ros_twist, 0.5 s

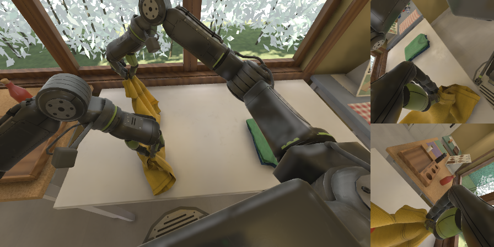R 562 15 253, 19 9 -98, 12 99 12, 0, tips 14 33 124, 17 47 124, 4 46 124, -13 47 122, -27 49 109. L 299 1 179, 0 -1 -100, 26 96 -1, 0, tips 15 -37 125, 21 -52 126, 5 -52 126, -12 -48 122, -28 -49 109. Base. Head -20 52. Camera 94 -25 546, 58 -21 -79, -34 -94 0

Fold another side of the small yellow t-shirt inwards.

right_twist: {linear: {x: 0.026, y: -0.014, z: 0.079}, angular: {x: 0.03, y: -0.08, z: -0.05}}
right_gripper: {position: 0.000}
right_thumb: {thumb_x: 0.000, thumb_y: 0.000, thumb_z: 0.000}
right_index: {index_x: 0.000, index_y: 0.000, index_z: 0.000}
right_middle: {middle_x: 0.000, middle_y: 0.000, middle_z: 0.000}
right_ring: {ring_x: 0.000, ring_y: 0.000, ring_z: 0.000}
right_little: {little_x: 0.000, little_y: 0.000, little_z: 0.000}
left_twist: {linear: {x: 0.015, y: 0.050, z: 0.046}, angular: {x: 0.00, y: 0.00, z: 0.00}}
left_gripper: {position: 0.000}
left_thumb: {thumb_x: 0.000, thumb_y: 0.000, thumb_z: 0.000}
left_index: {index_x: 0.000, index_y: 0.000, index_z: 0.000}
left_middle: {middle_x: 0.000, middle_y: 0.000, middle_z: 0.000}
left_ring: {ring_x: 0.000, ring_y: 0.000, ring_z: 0.000}
left_little: {little_x: 0.000, little_y: 0.000, little_z: 0.000}
cmd_vel: {linear: {x: 0.000, y: 0.000}, angular: {z: 0.000}}
head: {pan: 0.00, tilt: 0.00}
